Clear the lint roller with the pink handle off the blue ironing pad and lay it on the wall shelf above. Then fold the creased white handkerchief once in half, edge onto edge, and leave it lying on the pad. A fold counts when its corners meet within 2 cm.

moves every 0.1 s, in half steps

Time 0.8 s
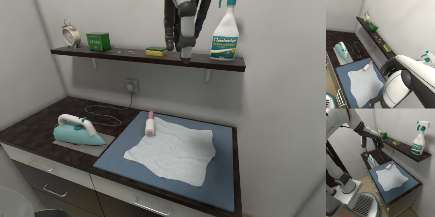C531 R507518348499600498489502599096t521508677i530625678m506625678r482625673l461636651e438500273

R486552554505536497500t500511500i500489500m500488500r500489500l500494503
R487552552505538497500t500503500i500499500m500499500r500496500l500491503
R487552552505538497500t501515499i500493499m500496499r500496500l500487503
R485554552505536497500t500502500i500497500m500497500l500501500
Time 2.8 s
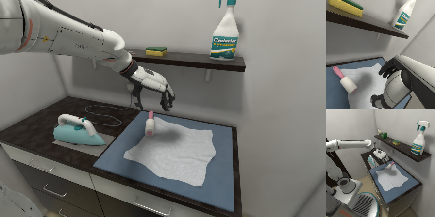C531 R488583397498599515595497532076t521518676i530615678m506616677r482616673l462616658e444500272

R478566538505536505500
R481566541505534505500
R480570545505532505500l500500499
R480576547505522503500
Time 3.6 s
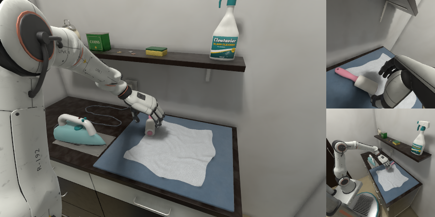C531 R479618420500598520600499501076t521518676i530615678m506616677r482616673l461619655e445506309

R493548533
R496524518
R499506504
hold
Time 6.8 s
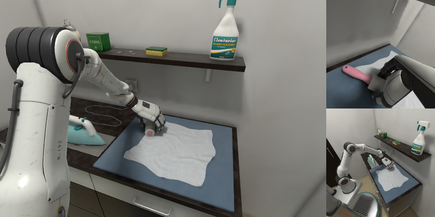C531 R482635433500598520600500502053t521528677i530602678m506603678r482603673l461601655e446517328

Rt500504500i500494500m500495500r500495500l500495500
Rt500499500i500494500m500495500r500495500l500495500
Rt500499500i500499500m500495500r500495500l500495500
Rm500495500r500495500l500495500
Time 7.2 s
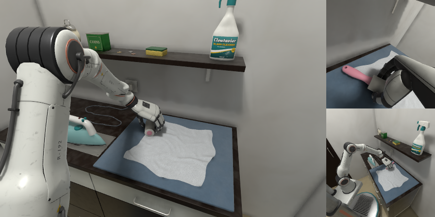C531 R482635433500598521600500502049t521527677i530597678m506598678r482598673l461596655e446517328

Rm500495500r500495500l500495500
Rt500507499i500495499m500500499r500495500l501500500
Rt500516497i500491498m500499499r500499499
Rt500523496i500489498m500497499r500497499l500502500
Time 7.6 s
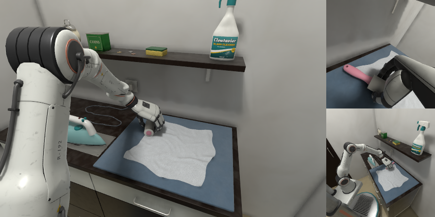C531 R482635433500598520600500502047t522527677i530596678m506596678r482594673l461594655e446517328

Rt500523496i500489498m500496499
Ri499488497m500494498r500497499l500499500
hold
Rr501496499
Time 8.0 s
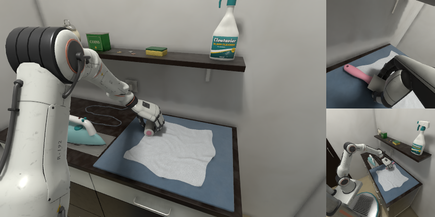C531 R482635433500598521600500502046t522529677i529596678m505596678r482595673l461593655e446517328

Rr501497499
hold
R500494498
R499476496
R498454491
R498442479502496500500
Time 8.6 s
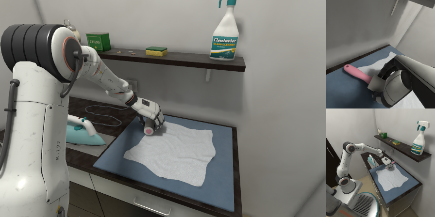C531 R482630433500598521600500501046t522529677i529596678m505596678r482595673l461593655e446515326

R497442465502490498500
R495446440503482495500
R493446417506472493500
R495444409506468493500t499522495i500488497
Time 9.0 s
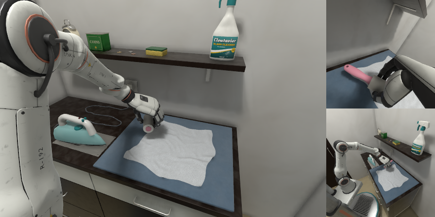C531 R481619421500597524599496515046t522529677i529596678m505596678r482595673l461593655e446506308

R500440414506466493500
R508432432506466493500
R515420450506468493500
R523408468506468491500
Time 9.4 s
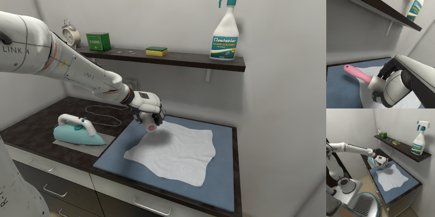C531 R482604406499596528591489540046t522529677i530596678m505596678r482595673l461593655e445500279

R528402482506468491500
R531404490506470493500
R528412496506474493500
R527418498506476493500
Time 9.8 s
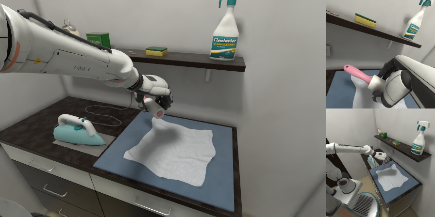C531 R488584404497595532579482559046t522529677i530596678m505596678r482595673l461593655e441501265

R526422495506476493500
R524426495506478493500
R524432495504480493500t498521496
R523434497503480495500
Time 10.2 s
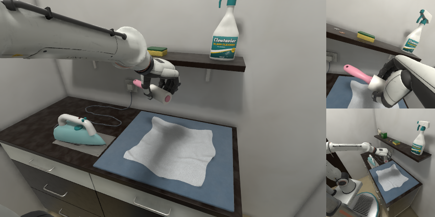C531 R492570403496594535568477570046t522529677i530596678m505596678r482595673l461593655e438501261

R523432497505478495500
R524428495505476495500
R526422493506476493500
R528418496506474493500
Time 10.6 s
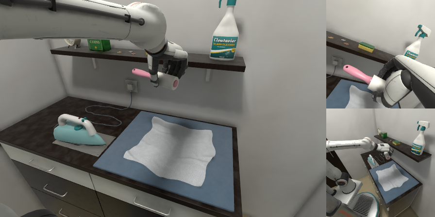C531 R498553402493593537552472581046t521529677i530596678m505596677r482595673l461594655e436501262

R529410498506470493500
R532408503506468491500
R536416512508466491500
R542428525506468493500
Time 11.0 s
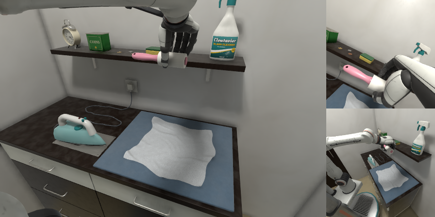C531 R504535403490592539533466588046t521529677i530596678m505596677r482595673l461594655e440500271

R547444547503480495500
R549458568502490498500
R549478584502496500500
R550494592
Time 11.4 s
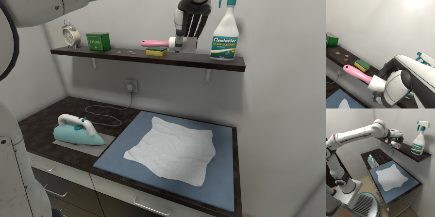C531 R515523417487591539518464591046t521529677i530596678m505596677r482595673l461594655e455501287

R545504594
R542510591
R535518577
R526524559
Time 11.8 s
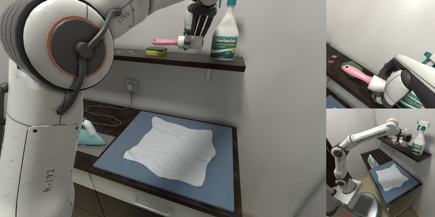C531 R524525434487591538518464592046t521529677i530596678m505596677r482595673l461594655e469508305

R516528532
R505530513
R498518502
R497504497
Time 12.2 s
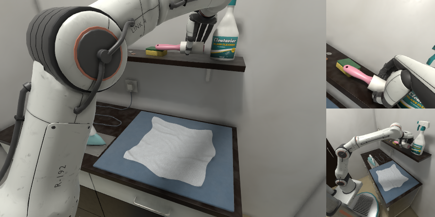C531 R527531441487591539519464591046t521529677i530596678m505596677r482595673l461594655e471510308

hold
hold
hold
Rt500522496m501495499r500497499
R496498499
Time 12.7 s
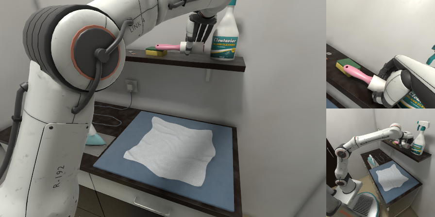C531 R527531441487591540519463591046t521529677i530596678m506596678r482595673l461594655e470510307

hold
R497498497
hold
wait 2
R499500496
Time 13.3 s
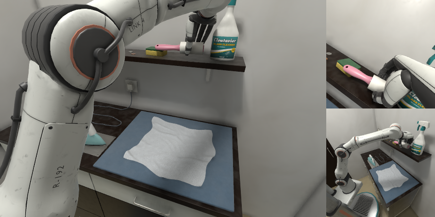C531 R527532441487591540519463591046t521529677i530596678m506596678r482595673l461594655e470510307

R499504494
R499506494
R498506491
R498506491
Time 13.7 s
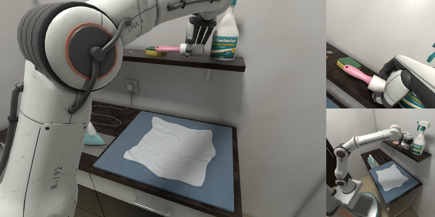C531 R527534440487591540519463591046t521529677i530596678m506596678r482595673l461594655e470509306

R500506492
R502506492
R499508494
R499508496
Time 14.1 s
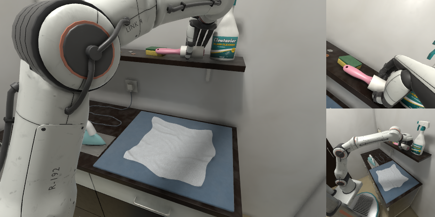C531 R527536439487591540519463591046t521529677i530596678m506596678r482595673l461594655e469509305

R498508498
R498510498
R497510497
R498496498
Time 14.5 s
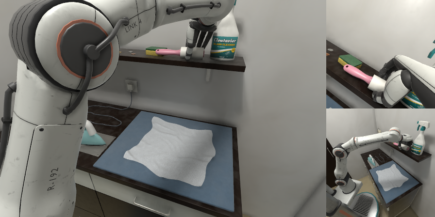C531 R527537439487591540519463591045t521530677i530597678m506597678r482596673l461594655e469508305

R498496500
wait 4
Rt500512498i500493499m500497499r500498500
Rt500501500i500499500m500499500r500499500
Rt500499500i500501500m500501500r500501500l500501500
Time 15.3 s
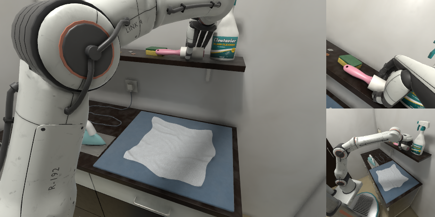C531 R527537439487591540519463591048t522528677i530597678m506597678r482596673l461594655e469509305

Rt500499500i500502500m500502500r500502500l500502500
Rt500499500i500502500m500503500r500503500l500503500
Rt500498500i500502500m500503500r500503500l500504500
Rt500493500i500509500m500509500r500511500l500512500
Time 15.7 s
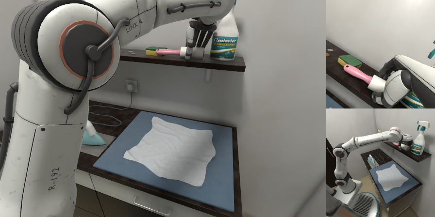C531 R527536439487591540519463591052t522527677i530600678m506600678r482600673l461598655e469509305

Rt499491500i500510500m500509500r500511500l500515500
Rl500512500
Rt499493500i500502500l500506500
hold
hold
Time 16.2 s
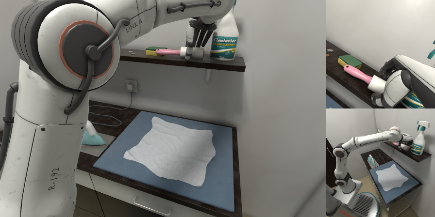C531 R527536439487591540519463591065t521523677i530609679m506609678r482610673l461612655e469509305

R497492497t500494500
R493470494
R490448490t500499500
R488436481t500505500
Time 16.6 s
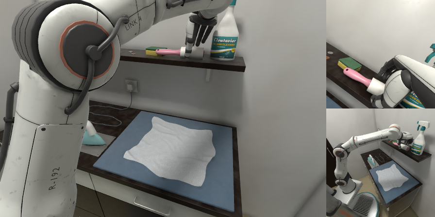C531 R527532439487591540519463591070t521517677i530609679m506609678r482610673l461612655e469508305

R485446464502496500500t500506500
R478464438500490500500t500505500
R474482413500484500500
R471496398500482500500
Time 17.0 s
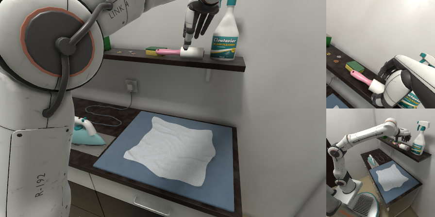C531 R522523426485591539513462592064t521523677i530609679m506609678r482610673l461612655e465505297

R476508395498482500500
R479516399498484500500
R482518412498486502500
R488516434496488501500
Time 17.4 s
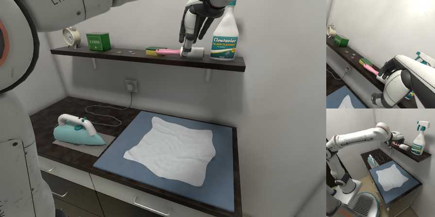C531 R518525405481590539503461592064t521523677i530609679m506609678r482610673l461612655e456501286

R492512459496490501500
R496506483
hold
hold
